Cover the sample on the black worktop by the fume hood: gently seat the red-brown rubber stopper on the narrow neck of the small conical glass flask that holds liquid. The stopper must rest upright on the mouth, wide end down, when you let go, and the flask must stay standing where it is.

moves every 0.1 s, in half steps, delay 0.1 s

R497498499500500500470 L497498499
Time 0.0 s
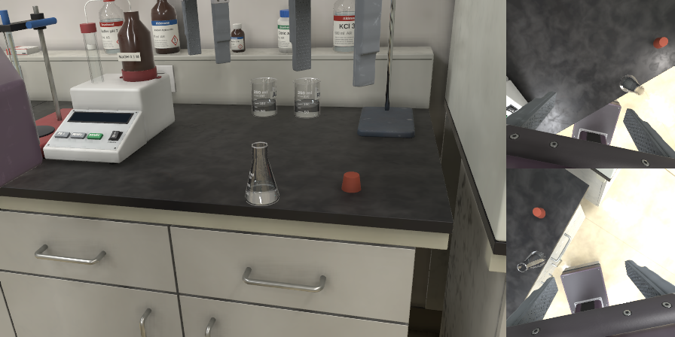C523 R523533398500600500550500414110e473442365 L479537468500600500550500414110e428441442

R502508511502498496500
R510522529504494492500 L499498498
R517538551508490490500
R525550570510488486500
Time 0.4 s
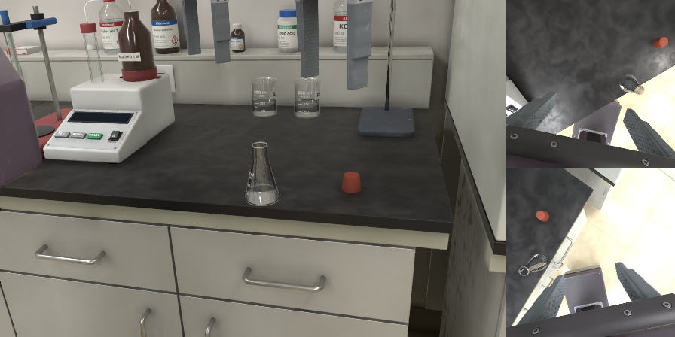C523 R525536402503600502553500415080e474443367 L479537467500600500550500414110e428441442

R530558581512488482500
R532564587516486480500
R533566589517486479500
R533568586517486479500
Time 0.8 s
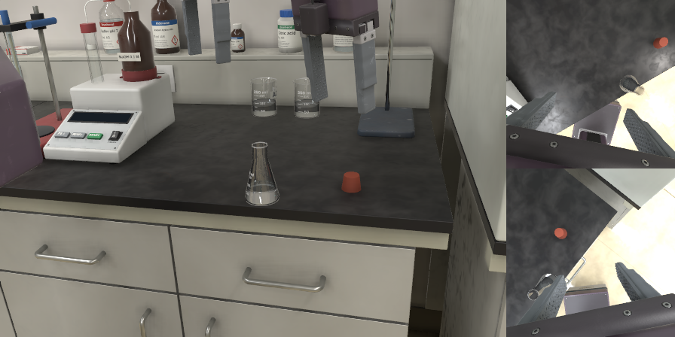C523 R531549419514598511560500420080e477452375 L479537468500600500550500414110e428441442

R531570585517488479500
R531574583517490479500
R528572575517490482500
R524568565515492483500
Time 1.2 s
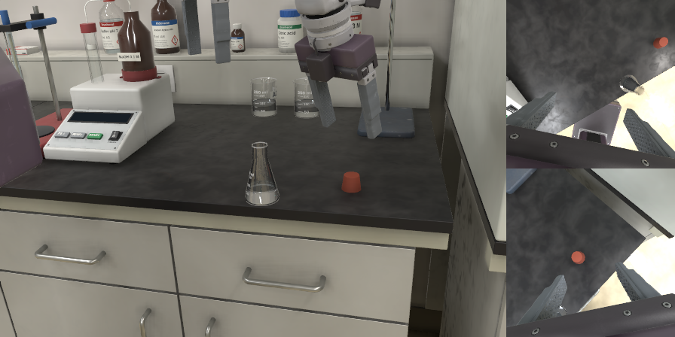C523 R538565437525594523567500426080e480465383 L479537468500600500550500414110e427441441

R519556550513494487500
R511544534509496492500
R505526518
hold
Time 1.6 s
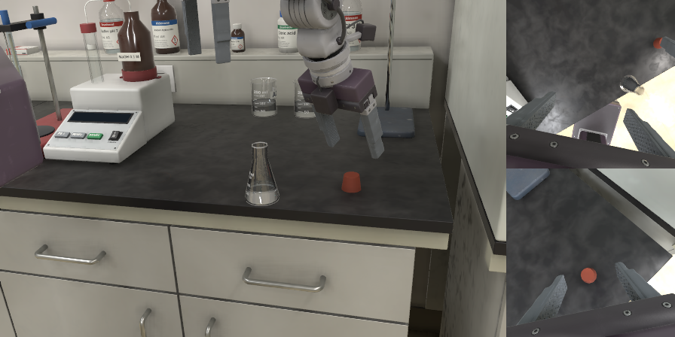C523 R541576446531590530570500428080e482479388 L479537468500600500550500414110e427441441

hold
hold
R500498500
hold
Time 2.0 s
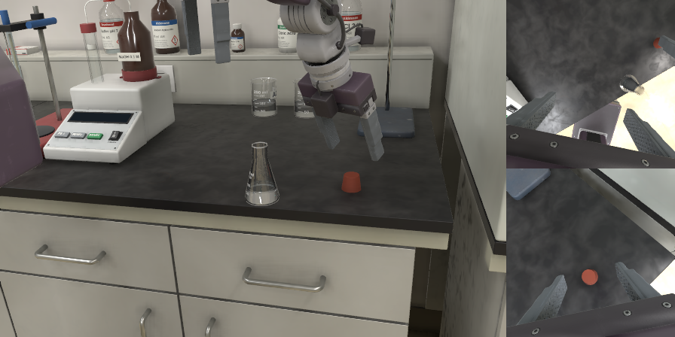C523 R542577447531590530570500428080e482481388 L479537468500600500550500414110e427441441

R499508503
R499522506502498499500
R498538511
R498552511500498500500
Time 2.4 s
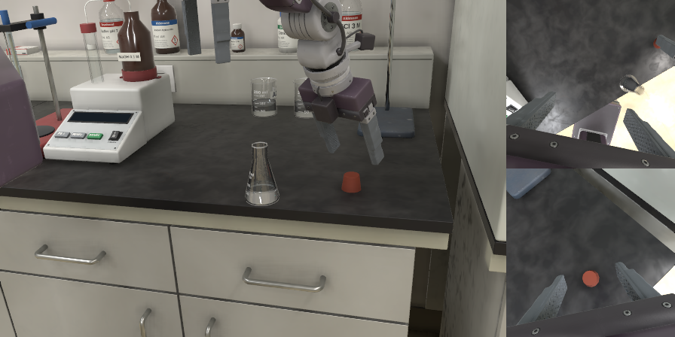C523 R542580448531590531570500429080e482484389 L479537468500600500550500414110e428441442

R498554508500498500500
R499548506502498499500
R499536503
R499524498
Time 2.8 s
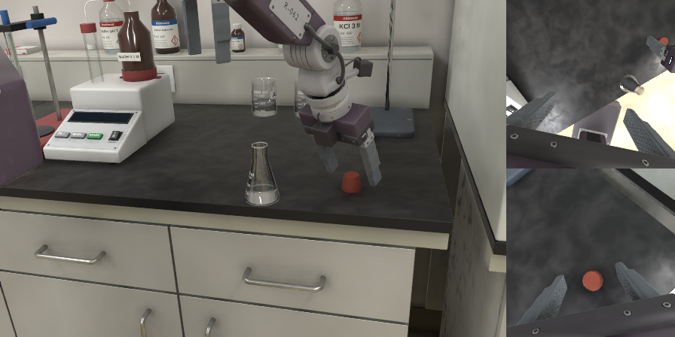C523 R542591450531590531571500430080e482496389 L479537468500600500550500414110e428441441

R498512497
hold
hold
R499498498
hold
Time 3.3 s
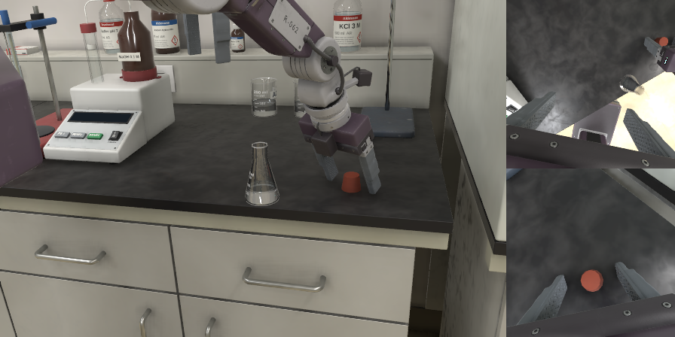C523 R542594450531590532571500430080e482500389 L479537468500600500550500414110e427441441

R499498498500500500460
R499498498500500500460
R498498497500500500460
R498498497500500500460
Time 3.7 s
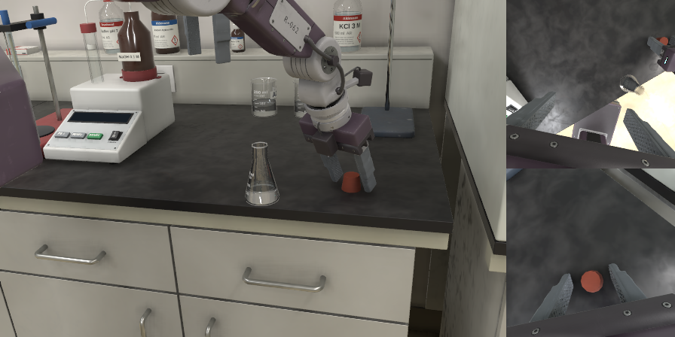C523 R542594450531590532571500430044e482501389 L479537468500600500550500414110e428441441

R498496497500500500464
hold
R496492498
R496472498
